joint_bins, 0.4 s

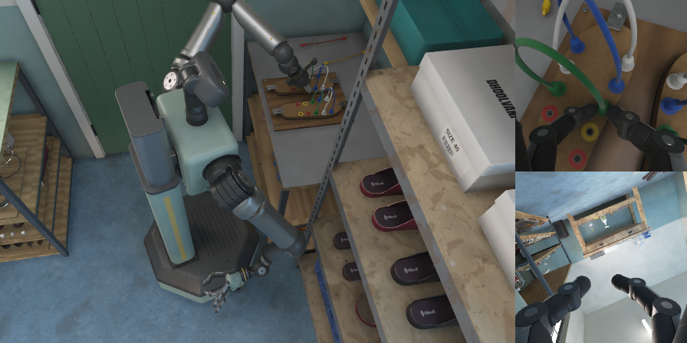R joints 37 29 -136 68 -69 41 -126, -78 -311 413, -99 9 -7, -11 -95 30, 22, tips 0 -21 145, 23 103 129, 0 19 147, -23 103 129. L joints 133 30 -126 117 -66 -7 -96, 596 190 835, 55 13 -83, 7 -99 -11, 9, tips 0 15 143, 23 -97 134, 0 -12 146, -23 -93 137. Torso joints 483. Base. Camera -166 -825 2089, 26 47 -84, 91 -42 4

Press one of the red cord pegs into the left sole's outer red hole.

128 127 128 127 128 129 127 45 128 128 128 128 128 128 128 128 128 128 128 128 154 156 134 108 127 200 75 35 128 132 129 128 126 126 128 122 128 128 124 125 128 128 128 128
